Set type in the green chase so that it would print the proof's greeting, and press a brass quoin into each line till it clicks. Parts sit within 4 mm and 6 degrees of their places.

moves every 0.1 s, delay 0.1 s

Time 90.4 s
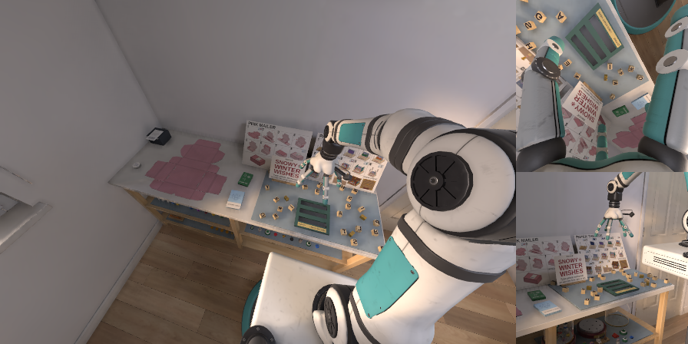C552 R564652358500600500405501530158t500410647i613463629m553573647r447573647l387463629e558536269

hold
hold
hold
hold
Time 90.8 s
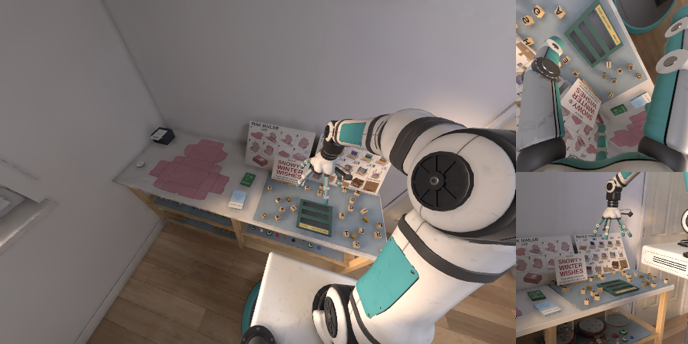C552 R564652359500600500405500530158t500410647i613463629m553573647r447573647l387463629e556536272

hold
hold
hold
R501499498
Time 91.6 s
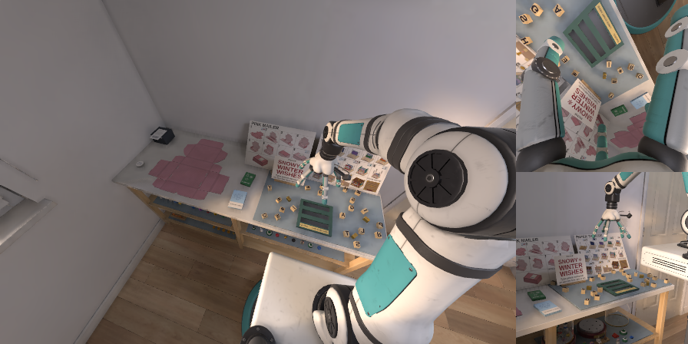C552 R563653359500600500405500530158t500410647i613463629m553573647r447573647l387463629e556535273

R501525498e500522502
R501524498e500522502
R501521499e500521501
R501518499e500520500
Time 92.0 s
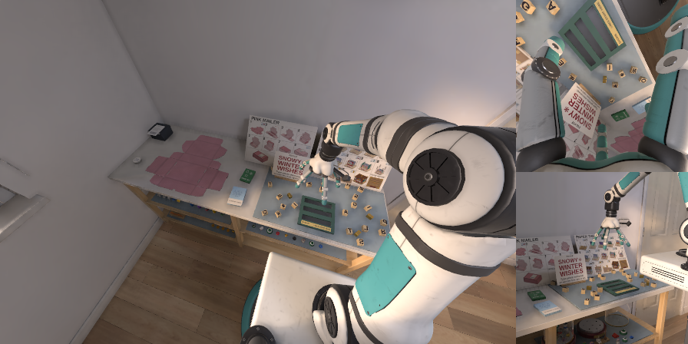C552 R563654359500600500405500530158t500410647i613463629m553573647r447573647l387463629e556535273

R501518498e500520500
R501518498e500520499
R501519498e500521499
R501515499e500521497
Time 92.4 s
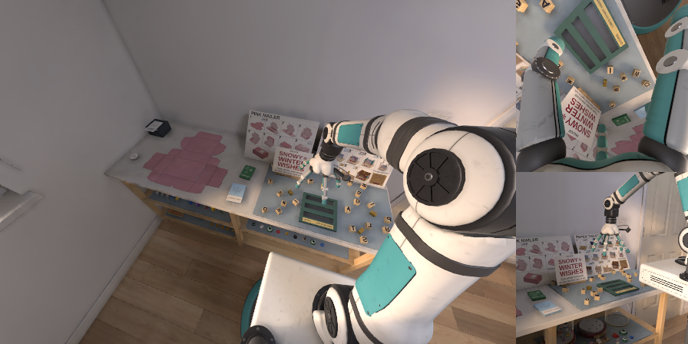C552 R563654359500600500405500530158t500410647i613463629m553573647r447573647l387463629e556535274

R501508499e500514497
hold
hold
hold
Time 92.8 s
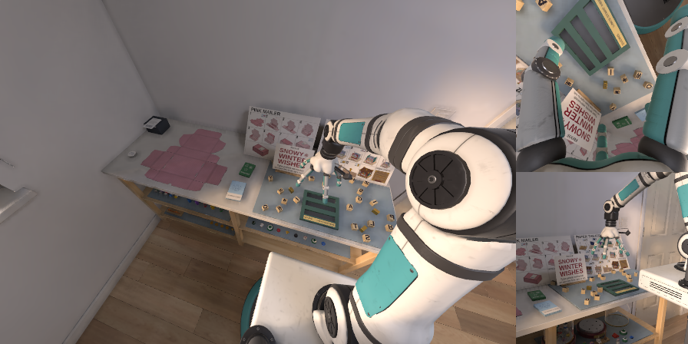C552 R564652359500600500405500530158t500410647i613463629m553573647r447573647l387463629e556536272

hold
R501500498
R504501496500503500500t500504500m498497500r502497500
R508503492500506500500t500507500m496494500r504494500
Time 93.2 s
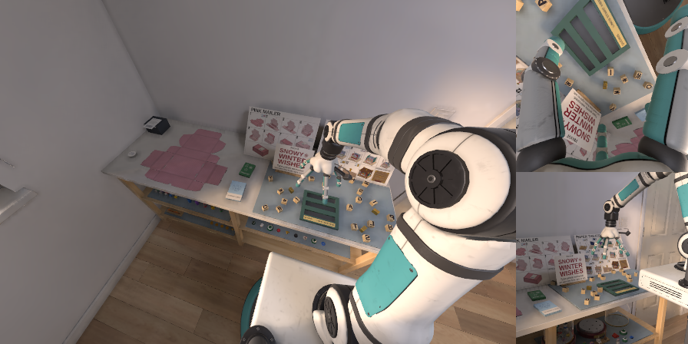C552 R564652359500600500405500530158t500410647i613463629m553573647r447573647l387463629e556536273

R516507487500512500500t500510500m494492500r506492500
R522511482500517500500t500511500m494491500r506491500
R526513479500520500500t500509500m494491500r506491500
R528514477500521500500t500507500m494491500r506491500
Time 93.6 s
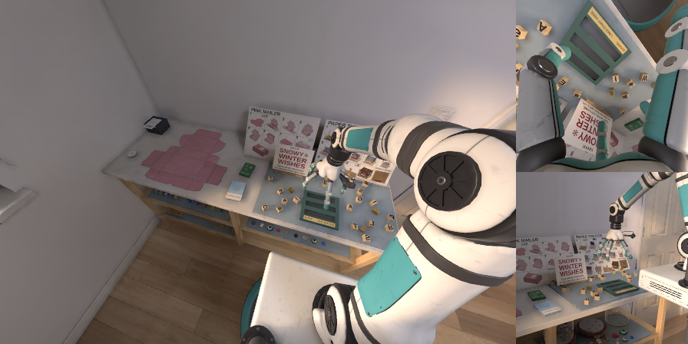C552 R571656353500600499413500549140t500422647i613463629m546563647r454563647l387463629e557535271

R529514477500522500500t500505500m493491500r507491500
R528514477500522499500t500505500m493491500r507491500
R528514477500522499500t500506500m493491500r507491500
R528514477500522500500t500507500m493491500r507491500
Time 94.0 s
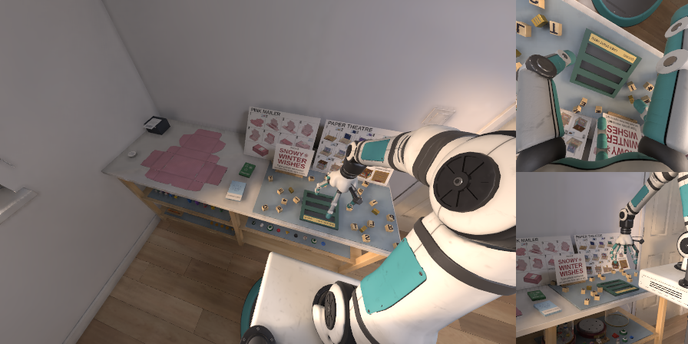C552 R583662344500600500433500574118t500429647i613463629m538553647r462553647l387463629e560535269

R528515478500522500500t500508500m493491500r507491500
R527516479500521499500t500508500m493491500r507491500
R526516479500520499500t500509500m493490500r507490500
R525516479500519500500t500509500m493490500r507490500
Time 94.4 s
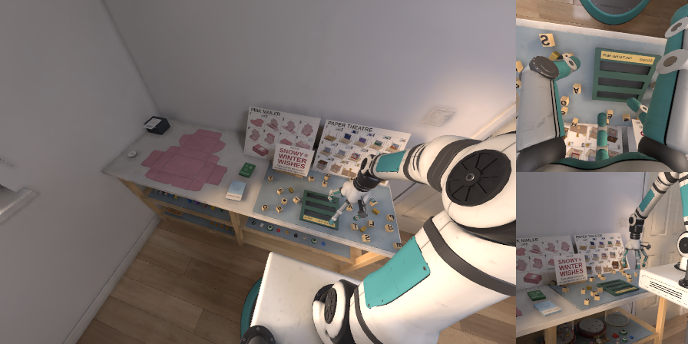C552 R594669335500600500460500592095t500439647i613463629m530542647r470542647l387463629e564535269

R524517480500519500500t500508500m493490500r507490500
R524518481500519499500t500509500m493490500r507490500
R524518481500518499500t500510500m493490500r507490500
R524518481500518500500t500511500m493490500r507490500
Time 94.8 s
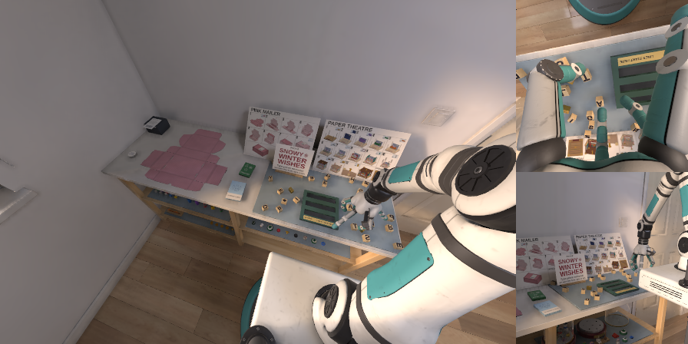C552 R605677327500600500488500599069t500449647i613463629m522531647r477531647l387463629e569537271

R524518481500519500500t500512499m496495499r504495499
R524518481500519499500t500512499m496495499r504495499
R523518481500518499500t500512500m497496500r503496500
R523517481500518499500t500511500m498497500r502497500
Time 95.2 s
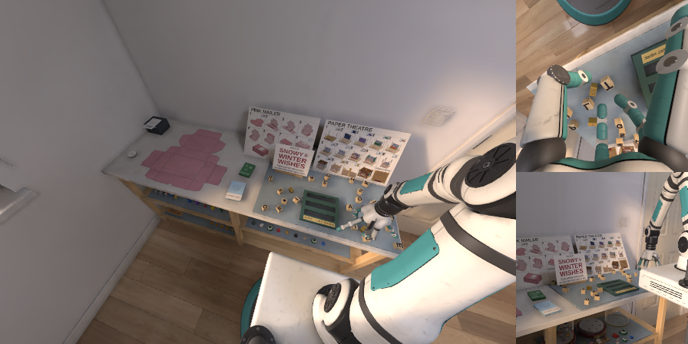C552 R615685319500600500516500599047t500464646i613463629m517523646r483523646l387463629e576539273

R521517482500517500500t500503499i499500501m497496499r503496499l501500501
R518516485500514500500t500515493i496501504m491487493r509487493l504501504
R512513490500509499500t500502500i499500500m501500500r499500500l501500500
R505509495500504499500t500504499m498497499r502497499
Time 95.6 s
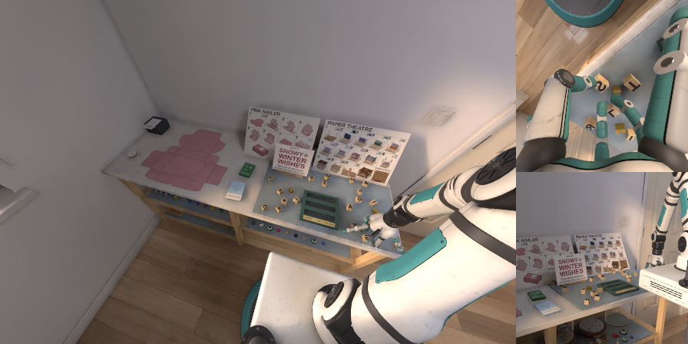C552 R623693313500600500538500593026t500476643i612464630m511516644r489516644l388464630e584543275

R501504498500502500500t500510496i499501501m495493496r505493496l501501501
Rt500498502i503499497m503504502r497504502l497499497
Ri502499498l498499498
Ri504499496l496499496
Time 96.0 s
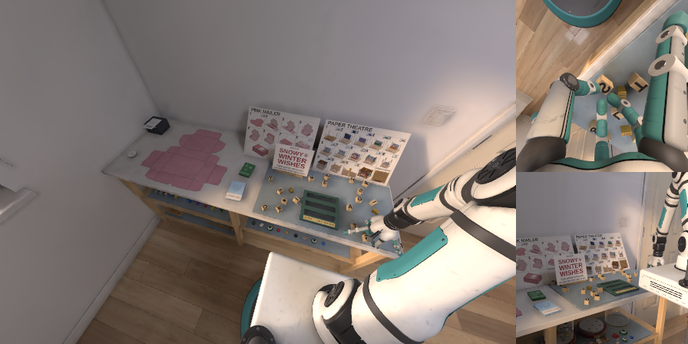C552 R624694312500600500540500591022t500480644i609465633m511515644r489515644l391465633e586544276

hold
hold
R500499499r500501500
R500498498
hold
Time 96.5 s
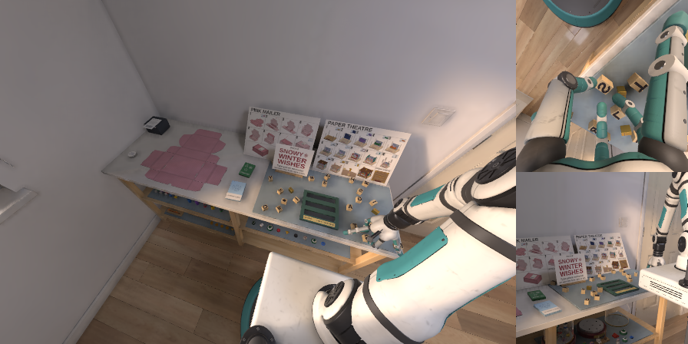C552 R624694312500600500540500592036t500474647i609465633m515521647r485521647l391465633e586544276

hold
hold
R500506501
R500512502500499500500t500502500i504498496m499499500r501499500l496498496
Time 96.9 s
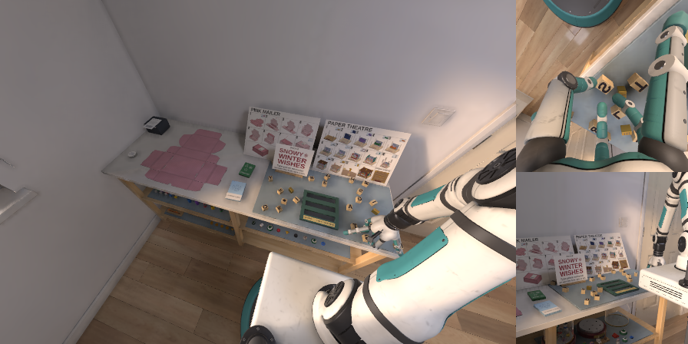C552 R624694312500600500540500592036t500474647i609465633m515521647r485521647l391465633e586544276

R500513501t500505500m497496500r503496500
R500510500t500505500
R500506499t500505500m497496500r503496500
R499503499t500505500m497497500r503496500
